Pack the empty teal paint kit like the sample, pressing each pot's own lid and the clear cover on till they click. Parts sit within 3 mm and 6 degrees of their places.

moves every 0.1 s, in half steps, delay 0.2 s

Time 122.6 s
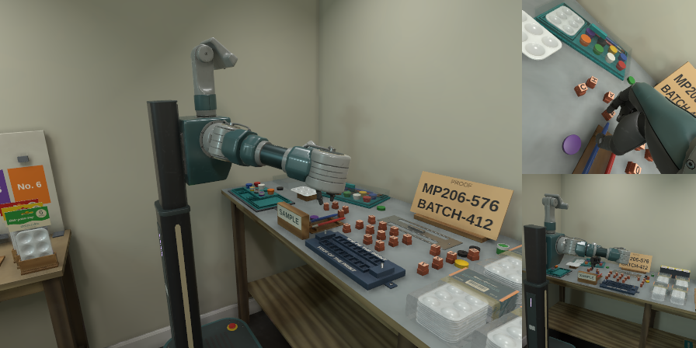C515 R562605535499600500585500552024t515520624i515575626m506543574r490540566l479539559e533548437

R580498392501524498500
R582500393499524497500
R582500393498524499500
R580500392500524500500
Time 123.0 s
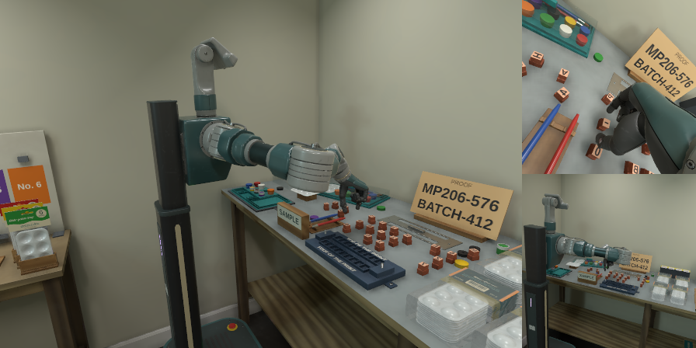C515 R580605513500600501593500537024t515520624i515575626m506543574r490540566l479539559e522544427

R580498392500522500500
R581498390499522497500
R580498392499524497500
R580498392498524499500
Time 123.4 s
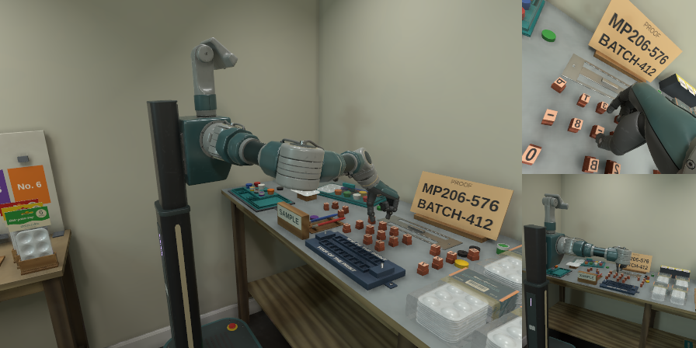C515 R597605490499600501598501522024t515520624i515575626m506543574r490540566l479539559e518542424

R580498392498524499500
R580500392499524497500
R577506395501522498500e529508518
R574512400500520500500e534510525
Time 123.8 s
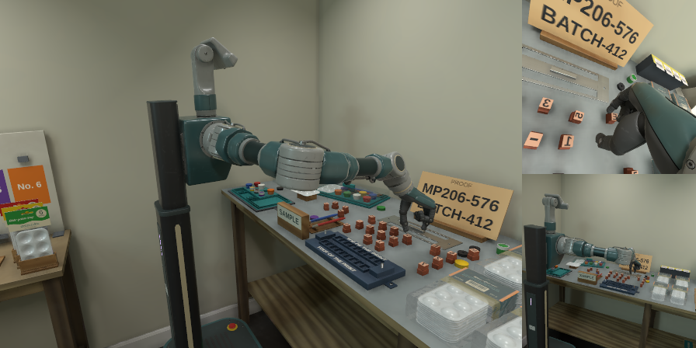C515 R615605468499600500600501505024t515520624i515575626m506543574r490540566l479539559e520543426

R561518418498516499500e535512528
R542526445e533510524
R520524472e521506517
R507510490e509508509
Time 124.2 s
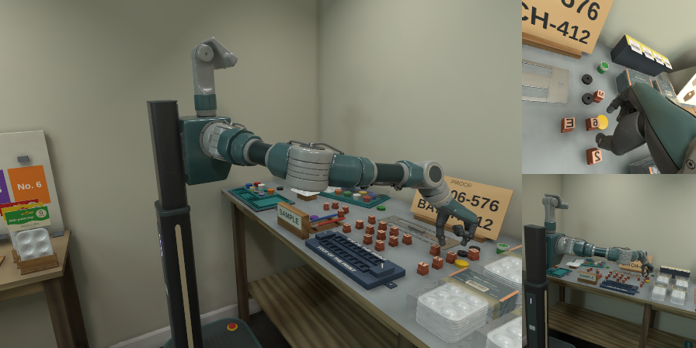C515 R629609450499600501600501492024t515520624i515575626m506543574r490540566l479539559e526545430

hold
hold
hold
hold
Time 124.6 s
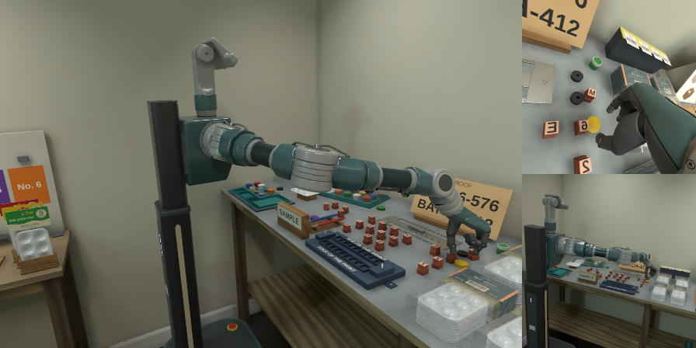C515 R631611447499600500600501492024t515520624i515575626m506543574r490540566l479539559e527545431

R496498503
R496498505
R496496505
hold
hold
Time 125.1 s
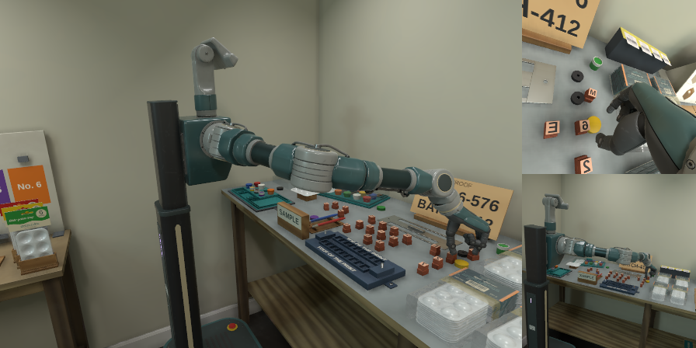C515 R631611447500600500600500492024t515520624i515575626m506543574r490540566l479539559e527545431

hold
R499522506498492499500
R500544509498488499500
R498552508499490502500
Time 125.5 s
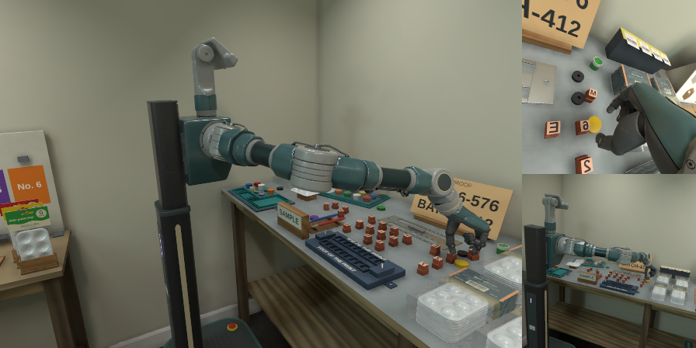C515 R631612448500600500600500494024t515520624i515575626m506543574r490540566l479539559e527546431

R498538504
R496520503
hold
hold
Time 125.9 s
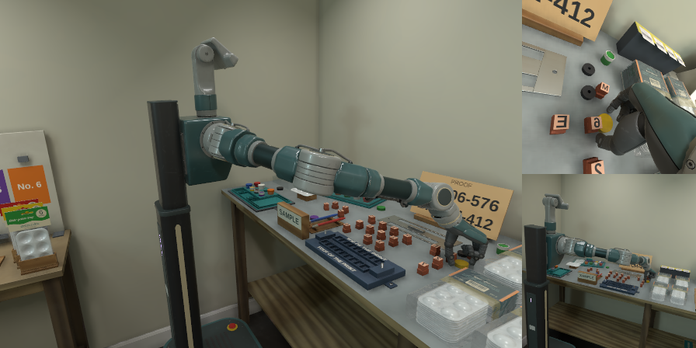C515 R632621449499600500600501499024t515520624i515574626m506543574r490540566l479539559e529548433

Ri500499499
Rt500503500i500495499
Rt500505500i500494500
Rt500505500
Rt500505500i500495500
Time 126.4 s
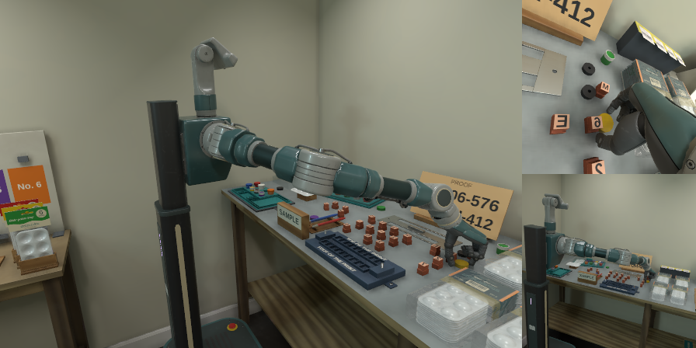C515 R631621449499600500600501499022t515521625i515571625m506543574r490540566l479539559e529548433

Rt500505500i500495500
Rt500502499i500497499
Rt500506498i501493498m500500498r500500499l500500499
Rm500500497r500500497l500500497
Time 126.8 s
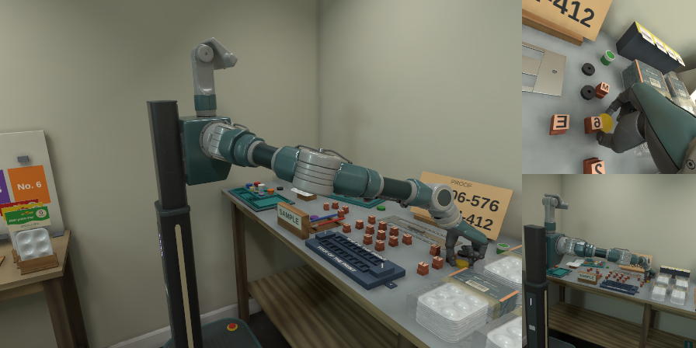C515 R632621449499600500600501499018t515524624i515569625m506543574r490540566l479539559e529548433

R495498502m500500497
R494476504m500500497r500500497l501500497
R489448508
R472424531500494500500m500500497r500501498l500501498
R451422561500488500500
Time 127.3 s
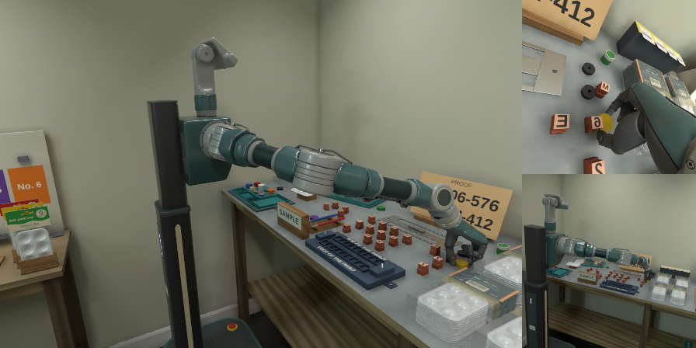C515 R631618449499600500600501499017t515524624i515568625m507544570r490540562l479539556e528547432

R433444585500482500500t501504500m500500498r500501498
R422470598500482500500r500501498l500501499
R416490606502480501500t500497501i499503501m500500507r500499506l501499505
R413496607502480501500t500498501
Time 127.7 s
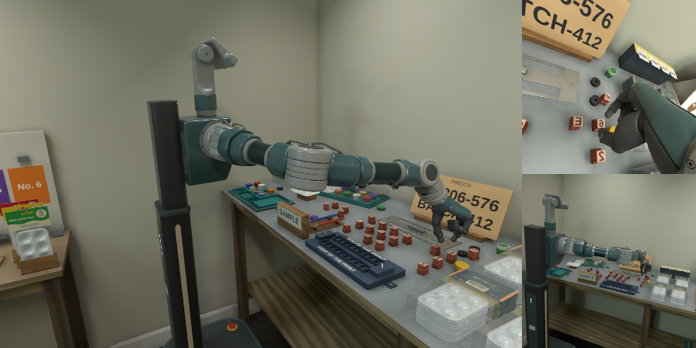C515 R621605461500600499600500507009t515529623i516563624m507544567r490541560l478540554e521543426

R413500607501480503500t500503500i500498500m500500503r500500503l501499503
R435500580499484502500t500501500i500500501m499500502r500500501l500500501
R468500540t500505499i501496499m500500499r500500499l500500499
Rt500499500i500501500m500500501r500500501l500500501
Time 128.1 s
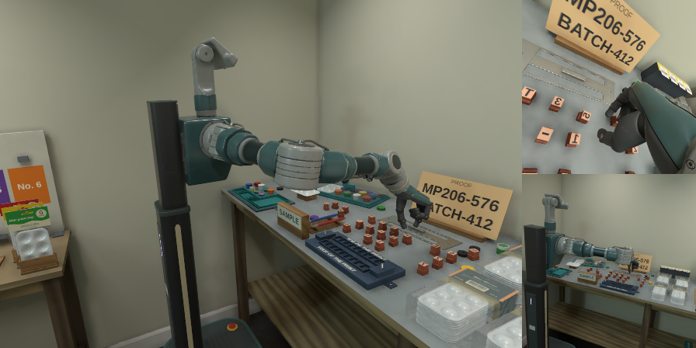C515 R604604482500600499598501521009t515529624i515564625m507543573r490540565l479539559e518542424

hold
R498498499500500500500t499495501i499505501
R508498484496504498500t500490501i500509501
R523498462490510497500i500508500
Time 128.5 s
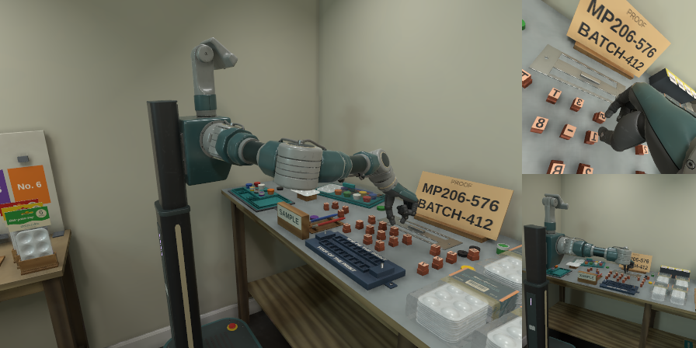C515 R602605484499600499597501523010t515529624i515565625m507543574r490540566l479539559e517542424

R538498439486516498500
R550498424483520499500
R556500416481522498500
R556500411481522498500
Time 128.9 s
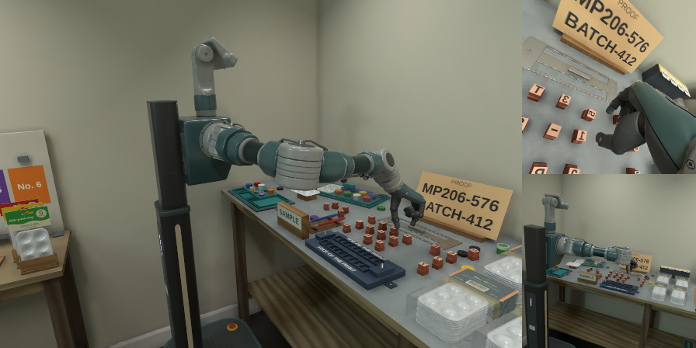C515 R608604475500600492599501515023t515520625i515573625m506543574r490540566l479539559e519542425

R556500411481522498500
R556500411480524499500
R556508416480522499500
R552516423480520499500
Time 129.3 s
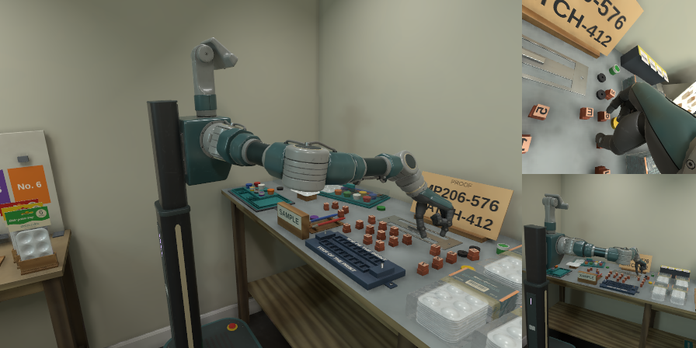C515 R620605457499598480600501499023t515520625i515573625m506543574r490540566l479539559e524545429

R537526442484516501500
R522530464488510501500
R508520484
R500506496498502499500
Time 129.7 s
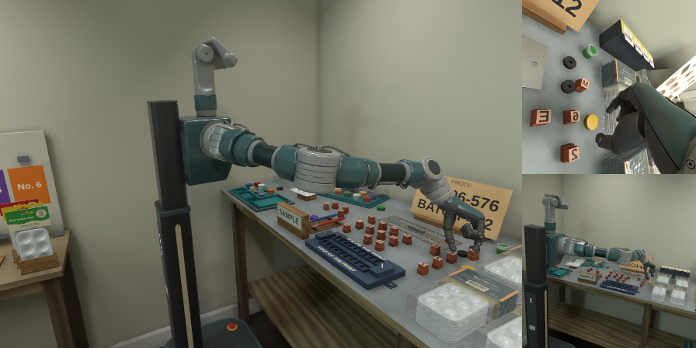C515 R630609442494595469599501486023t515520625i515573625m506543574r490540566l479539559e531548435

hold
hold
R498498504
hold
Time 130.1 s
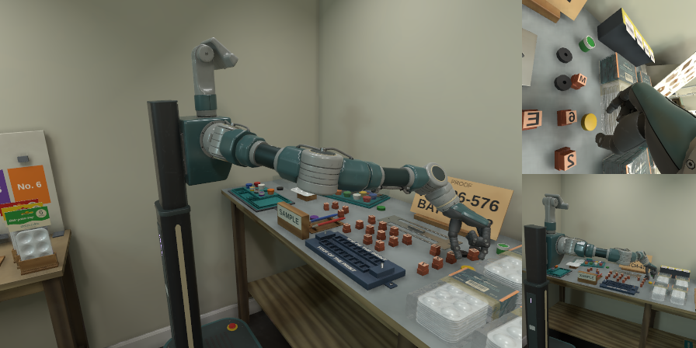C515 R631611441494594467599501484023t515520625i515573625m506543574r490540566l479539559e531548435

R499498502
R499498502
hold
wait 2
R496522503
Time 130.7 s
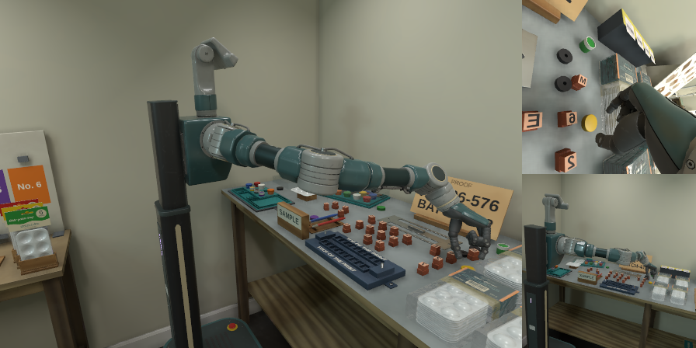C515 R631611441494594467599501485023t515520625i515573625m506543574r490540566l479539559e531548436

R496544503499500497500
R496552503
R497538501
R497520501
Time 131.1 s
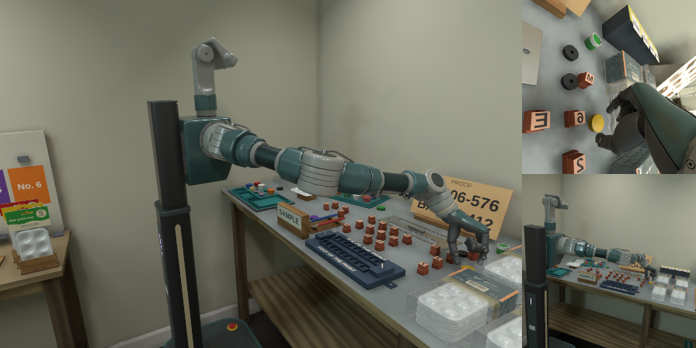C515 R631618441495594467599500485023t515520625i515573625m506543574r490540566l479539559e532551436

R497506501
hold
hold
R496500500
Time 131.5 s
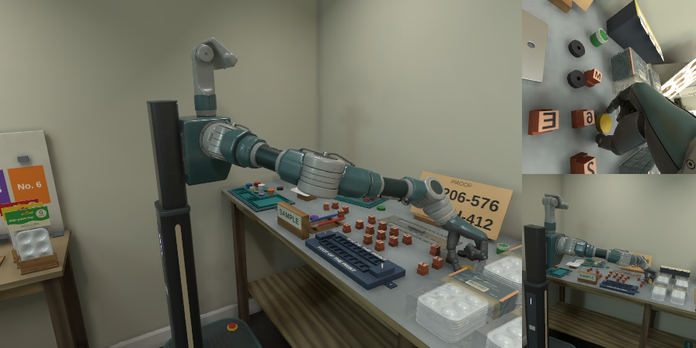C515 R631620441495594467599500485024t514520625i515573625m506543574r490540566l479539559e532551437

R495498502
R495498502500500500500t501500499
hold
hold
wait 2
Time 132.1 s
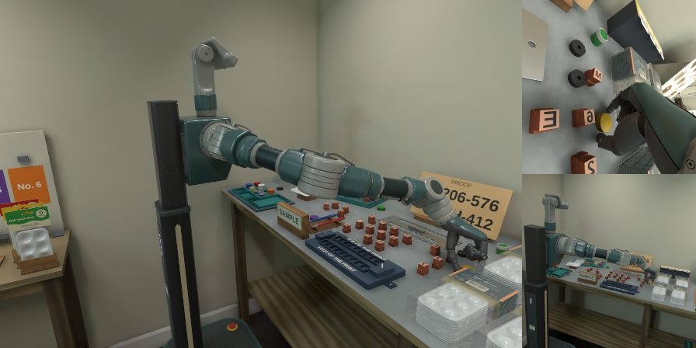C515 R631620441495594467599500484024t515520624i515574625m506543574r490540566l479539559e532551437

Rt500500501
hold
R496498500
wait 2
Rt500499500
hold
Rt500505500i500496500
hold
Rt500505500i500496500
Rt500505500i499496500
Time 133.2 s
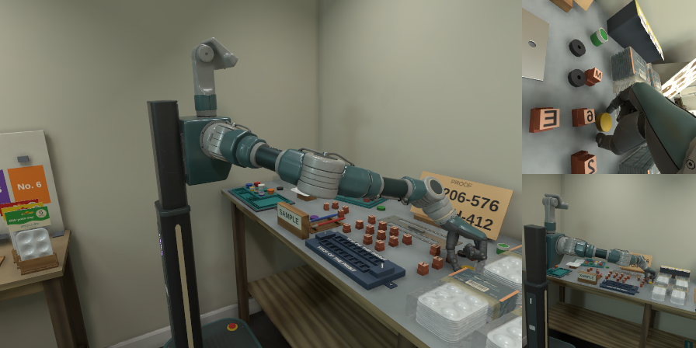C515 R631620441494594467599500484020t515522625i515572625m506543574r490540566l479539559e532551437

Ri499496500
Rt501504499i501497499
Rt501506499i501495499m500500497r500500497l500500498
Rl501500497
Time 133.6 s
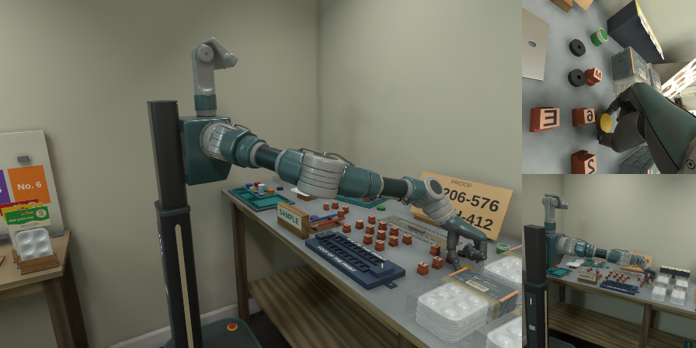C515 R631620441494594467599500484017t514525625i514570626m507543574r490540566l479539559e532551437

R496484503t501506499m500500497r500500497
R496458503m500500497r500501498l500501498
R482434518500496500500r500501498
R460422547500490500500m500501498l500501499
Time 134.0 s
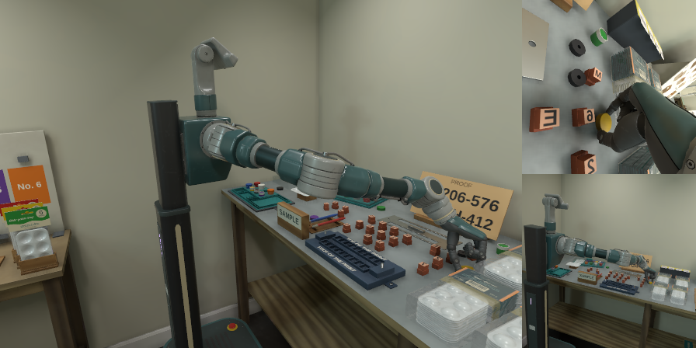C515 R631619442494594467599500485016t515525625i515569625m507543570r490540563l479539557e532550436

R438434579500484500500
R424458599500480500500
R418484607500478500500
R414496610501476503500
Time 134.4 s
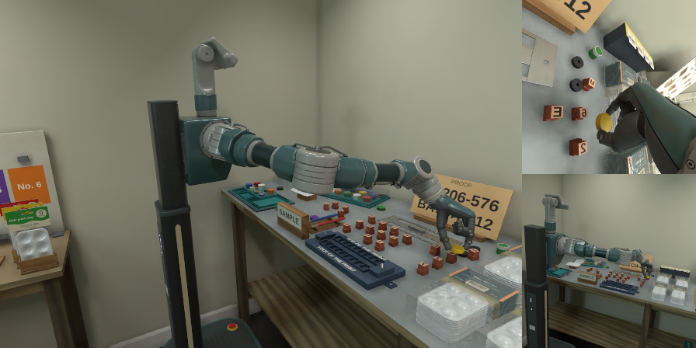C515 R622605452498594467600500493016t515525625i515570625m507544568r490541561l479540555e525545430

R413500612501476503500i501494499l500500499
R412502613502478501500t500506499i501493499r500500499
R413502612500478500500m500500499e507498503
R413502612499476502500r499501498l500500499
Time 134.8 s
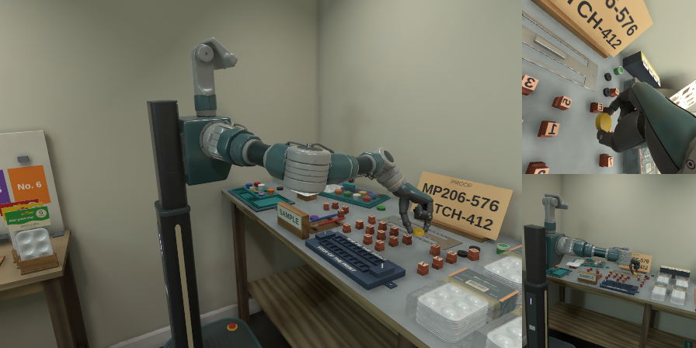C515 R605604474503594467600500509016t515525625i515569625m507544568r490541561l479540555e522545428

R416500611499476502500
R413502612501478503500
R414500610502478501500
R414500610500478500500
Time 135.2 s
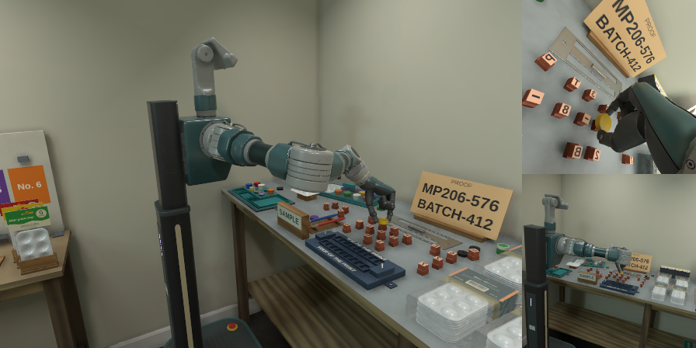C515 R588604496508594467597500525016t515525625i515569626m507544567r490542559l478540554e527546431

R414500610499476502500
R414500610499476502500e556524564
R414500610500478500500e559524575
R414500610500478500500
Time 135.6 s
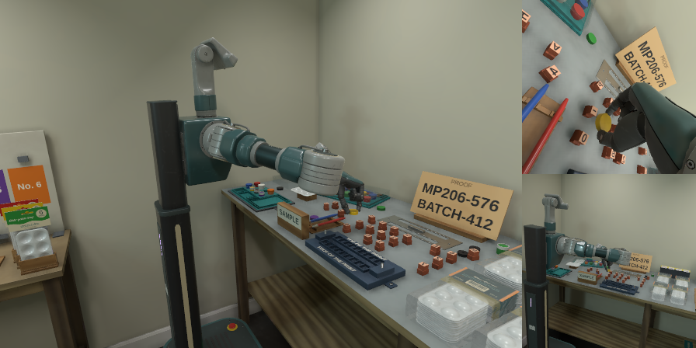C515 R571604518513594470591500541016t515525625i515569626m507544567r490542559l478540554e537551442

R413502612499478502500t500506499i500495499
R414502610499476502500i501494499r500500501
R414500610502476501500t500505499i501495499e544526621
R414500610502478501500m500500501l501500501e544492634
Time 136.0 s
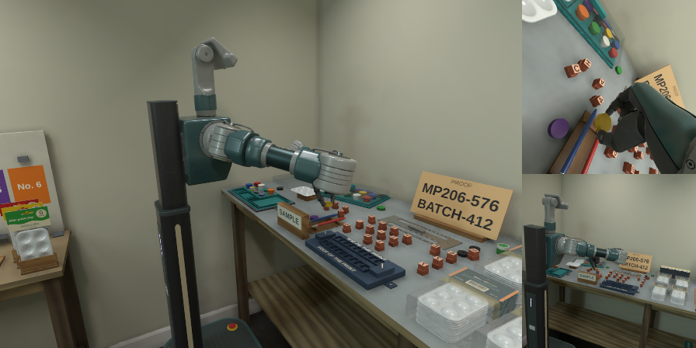C515 R553605541517594472584501554016t514525625i515569626m507544567r490542559l478540554e549558464

R412500609500478500500e542456649
R415498608500478500500i500495499e530430656
R415498608500476500500e512424656
R415500608500476500500e492428656
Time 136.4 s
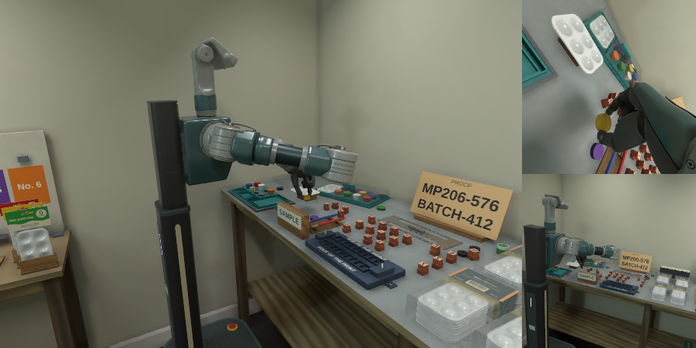C515 R536605563522594475574500567017t514525625i516569626m507544568r490542560l479540555e557552495

R413500607499478502500e477454644
R413500607501478503500t501507499i501494499
R415500608502476501500t501506499i501495499
R415500608502476501500e453526604
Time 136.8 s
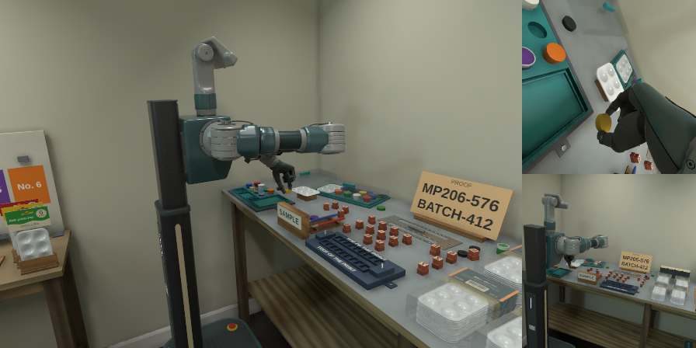C515 R519605585525594479562501578017t514525625i515569626m507544568r490542560l479540555e552542525

R414500610500476500500e444566593
R415502608500478500500i500494499e439586582
R417506604502478501500t500507498m500500499e433558579
R421510600502480501500r500500499l500500499e433542570
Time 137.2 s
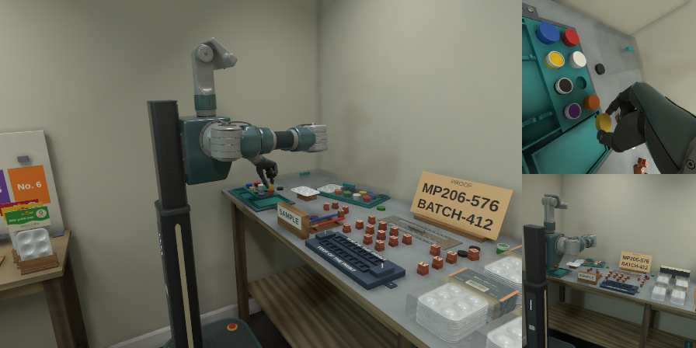C515 R502605607528594483548501588016t515525625i515569626m507544568r490542560l479540555e541552545

R435514584503486499500i501493499e437540557
R454518558t500506499e451534538
R476518533
R489510513
